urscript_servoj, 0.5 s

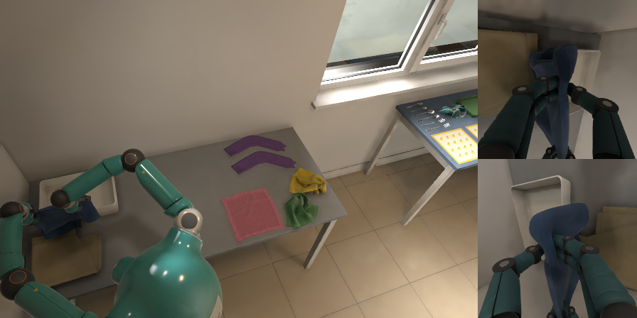R joints 117 43 -102 89 89 -83 -69, 553 -142 256, 34 -34 -88, -64 60 -48, 4, tips 0 -23 144, 12 -2 145, -12 -1 145. L joints 107 28 -91 49 -69 58 -3, 667 -13 253, 35 -32 -88, 64 -61 48, 2, tips 0 18 144, 12 -2 145, -12 0 146. Torso joints 487. Base. Camera -385 295 1567, 25 -60 -76, -89 -46 7
servoj([2.0428, 0.7476, -1.7729, 1.5524, 1.5474, -1.4441, -1.2049]) # right
rq_move(247) # right
set_thumb([0.000, -0.023, 0.144]) # right
set_index([0.012, -0.002, 0.145]) # right
set_middle([-0.012, -0.001, 0.145]) # right
servoj([1.8715, 0.4868, -1.5954, 0.8519, -1.1993, 1.0100, -0.0498]) # left
rq_move(250) # left
set_thumb([0.000, 0.018, 0.144]) # left
set_index([0.012, -0.002, 0.145]) # left
set_middle([-0.012, 0.000, 0.146]) # left
set_torso([0.487])
set_base([0.000, 0.000, 0.0000])

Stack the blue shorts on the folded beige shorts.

servoj([2.0266, 0.7050, -1.7804, 1.6196, 1.5164, -1.4446, -1.0821]) # right
rq_move(255) # right
set_thumb([0.000, 0.004, 0.132]) # right
set_index([0.012, -0.022, 0.133]) # right
set_middle([-0.012, -0.020, 0.134]) # right
servoj([1.8447, 0.6107, -1.6324, 1.0808, -1.2551, 0.9115, 0.0497]) # left
rq_move(255) # left
set_thumb([0.000, -0.009, 0.130]) # left
set_index([0.012, 0.019, 0.133]) # left
set_middle([-0.012, 0.022, 0.132]) # left
